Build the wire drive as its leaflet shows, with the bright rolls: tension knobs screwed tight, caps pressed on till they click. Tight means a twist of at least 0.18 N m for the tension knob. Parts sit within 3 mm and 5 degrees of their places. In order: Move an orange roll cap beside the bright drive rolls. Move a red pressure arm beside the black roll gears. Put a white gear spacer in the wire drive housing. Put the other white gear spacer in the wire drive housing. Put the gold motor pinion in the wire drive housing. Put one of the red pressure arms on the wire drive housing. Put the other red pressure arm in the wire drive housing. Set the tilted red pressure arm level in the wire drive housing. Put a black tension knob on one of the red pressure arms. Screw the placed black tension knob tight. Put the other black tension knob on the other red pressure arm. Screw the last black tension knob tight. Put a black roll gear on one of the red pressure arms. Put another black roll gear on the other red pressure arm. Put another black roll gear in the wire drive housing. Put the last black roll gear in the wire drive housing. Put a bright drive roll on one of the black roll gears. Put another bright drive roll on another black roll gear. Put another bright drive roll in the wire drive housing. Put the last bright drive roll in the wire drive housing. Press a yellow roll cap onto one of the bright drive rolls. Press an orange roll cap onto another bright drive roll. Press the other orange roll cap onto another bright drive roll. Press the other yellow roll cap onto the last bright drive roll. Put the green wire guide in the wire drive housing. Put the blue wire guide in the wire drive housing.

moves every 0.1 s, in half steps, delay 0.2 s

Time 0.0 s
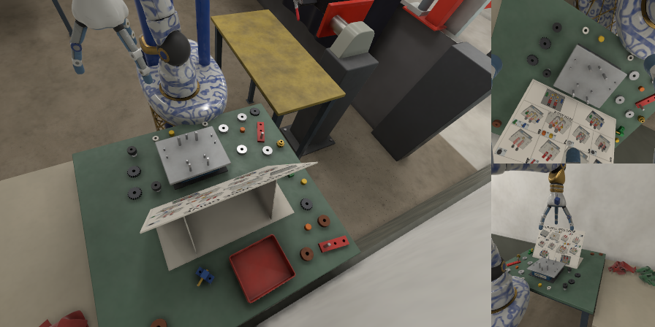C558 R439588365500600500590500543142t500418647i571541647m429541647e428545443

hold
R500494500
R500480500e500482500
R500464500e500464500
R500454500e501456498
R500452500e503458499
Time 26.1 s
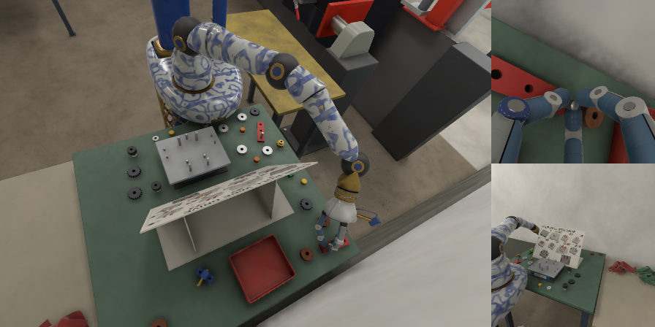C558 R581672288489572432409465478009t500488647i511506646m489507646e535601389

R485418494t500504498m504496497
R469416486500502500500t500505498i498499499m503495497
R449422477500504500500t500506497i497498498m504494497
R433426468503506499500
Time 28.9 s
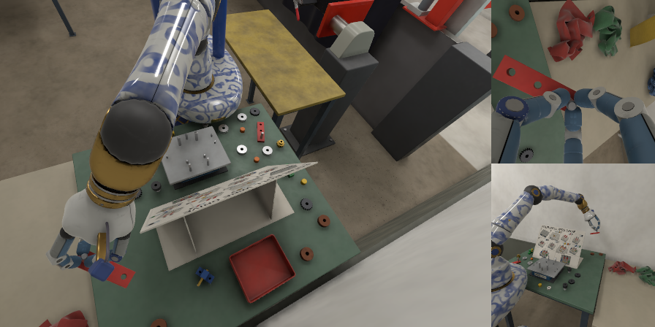C558 R439609269454579460412467536007t500488646i509505645m490506646e479551377

R437548595499518502500
R443552599499518502500
R451556601499516502500
R453560600501516503500e507480532
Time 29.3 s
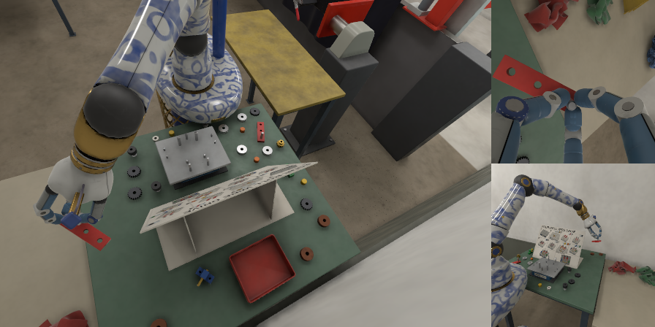C558 R424618289448578465418466547007t500488646i509505645m490506646e480543388

R455562601500518504500
R458562600498518503500
R460564600498518503500
R458564600498518503500
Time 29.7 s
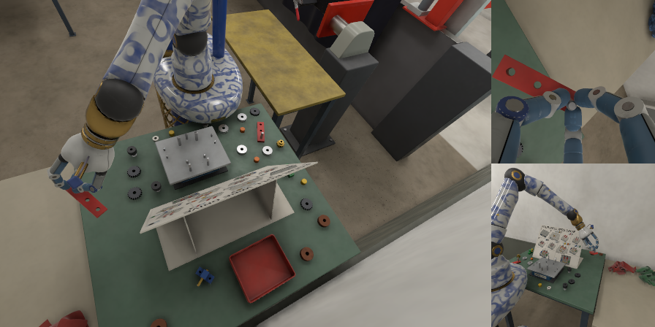C558 R415629309443576470425465556007t500488646i510505645m489506646e482540392

R457564598498516503500
R458566596498514503500
R457564590496512502500
R456562583496510502500
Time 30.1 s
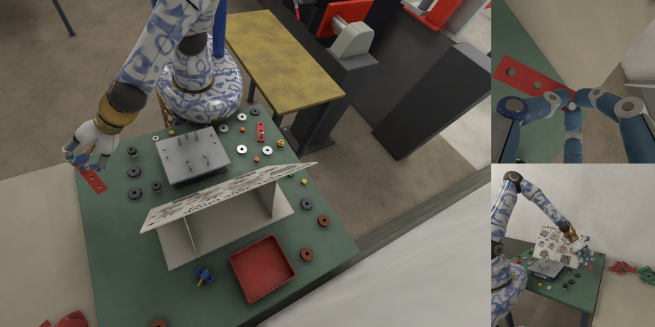C558 R405642331437574475433465565007t500488646i510505645m489506646e489543391

R462556568499506502500
R470546552
R481534533500502500500
R490526517e499528474
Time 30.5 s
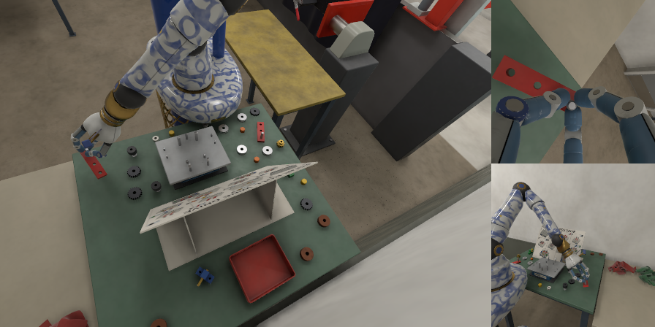C558 R395657350434572478439465571007t500488646i510505645m489506646e493555378

R497526505e502530476
R500528500e502532476
R498528499e504532477
R500528500
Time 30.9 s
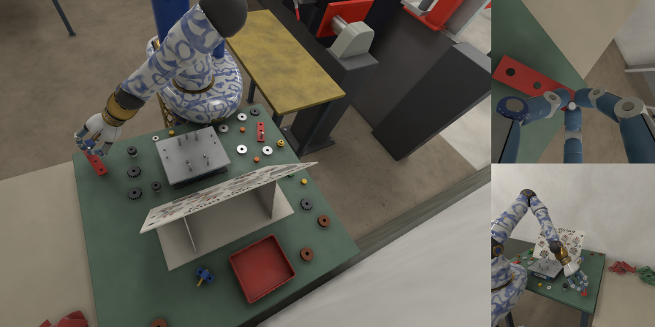C558 R393663353434572478439465571007t500488646i510505645m489506646e494562372

R501526498
R501520498
R500514500
R499510502t500505498m504496497
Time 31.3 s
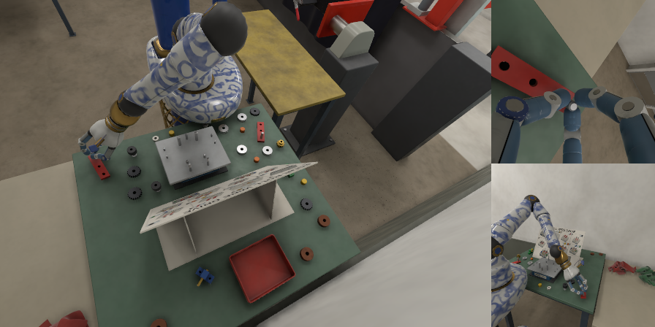C558 R393669353434572478439465571008t500488646i510505646m488505646e494568368

R500506500t500501500m502499499
Rt500499500i500500499m499500500
Rt500498500i500500499m498500500
Rt500497500i501501499m497500500
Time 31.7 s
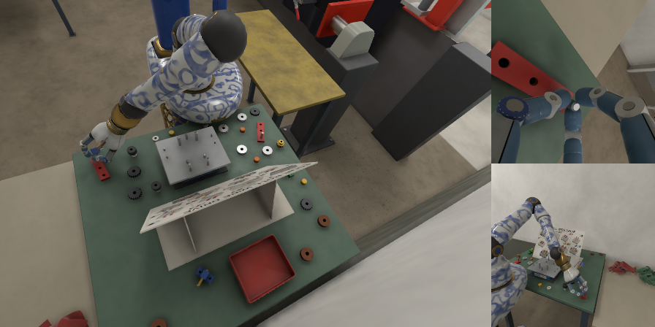C558 R393671353434572478439465571008t500489646i511505646m489506646e494569368

Rt500497500i501501500m497501500
Rt500496500i503502500m496501500
hold
Ri502502500m498501500
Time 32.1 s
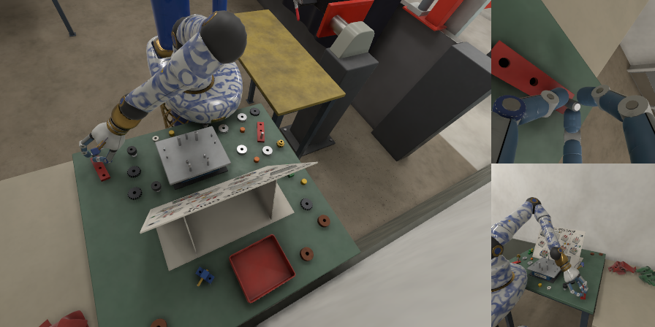C558 R393671353434572478439465571013t500485646i513506646m486507646e494570367

Rt500499501i502502501m500502501
Rt500499501
hold
Rt500499500
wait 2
R502492501
R501482503
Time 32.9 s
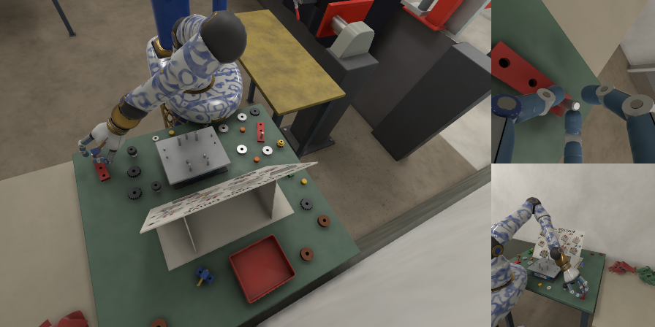C558 R393671353434572478439465571021t500481647i516509647m484509647e494570367

R499466502
R500454500
R500450500
R499454502
